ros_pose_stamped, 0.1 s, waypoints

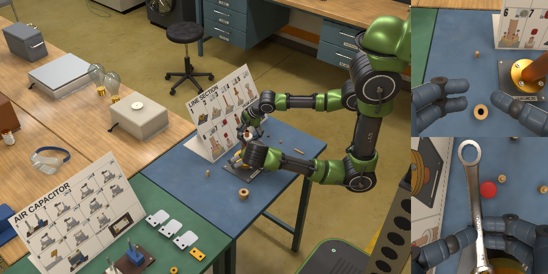R 600 55 942, -1 0 -100, -95 -32 1, 4, tips 0 -11 129, 12 11 131, -12 11 131. L 470 317 1087, 65 -5 -76, -9 -100 -1, 23, tips 0 21 129, 12 -20 131, -12 -20 130. Base. Camera -219 1215 2200, 52 -54 -66, -75 -66 -4
right_pose: {position: {x: 0.5998, y: 0.0553, z: 0.9424}, orientation: {x: 0.813, y: -0.583, z: -0.002, w: 0.004}}
right_gripper: {position: 0.0042}
right_thumb: {thumb_x: 0.0000, thumb_y: -0.0105, thumb_z: 0.1288}
right_index: {index_x: 0.0115, index_y: 0.0107, index_z: 0.1307}
right_middle: {middle_x: -0.0115, middle_y: 0.0109, middle_z: 0.1310}
left_pose: {position: {x: 0.4701, y: 0.3174, z: 1.0865}, orientation: {x: 0.937, y: -0.044, z: 0.345, w: 0.011}}
left_gripper: {position: 0.0234}
left_thumb: {thumb_x: 0.0000, thumb_y: 0.0207, thumb_z: 0.1290}
left_index: {index_x: 0.0115, index_y: -0.0196, index_z: 0.1307}
left_middle: {middle_x: -0.0115, middle_y: -0.0200, middle_z: 0.1304}
base: {forward: 0.0000, left: 0.0000, turn_left: 0.000}

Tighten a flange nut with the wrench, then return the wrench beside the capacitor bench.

right_pose: {position: {x: 0.5979, y: 0.0541, z: 0.9424}, orientation: {x: 0.810, y: -0.587, z: -0.002, w: 0.004}}
right_gripper: {position: 0.0000}
right_thumb: {thumb_x: 0.0000, thumb_y: 0.0055, thumb_z: 0.1178}
right_index: {index_x: 0.0115, index_y: -0.0023, index_z: 0.1227}
right_middle: {middle_x: -0.0115, middle_y: -0.0022, middle_z: 0.1230}
left_pose: {position: {x: 0.4704, y: 0.3173, z: 1.0862}, orientation: {x: 0.937, y: -0.047, z: 0.345, w: 0.010}}
left_thumb: {thumb_x: 0.0000, thumb_y: 0.0201, thumb_z: 0.1289}
left_index: {index_x: 0.0115, index_y: -0.0192, index_z: 0.1305}
left_middle: {middle_x: -0.0115, middle_y: -0.0196, middle_z: 0.1308}
base: {forward: 0.0000, left: 0.0003, turn_left: 0.000}
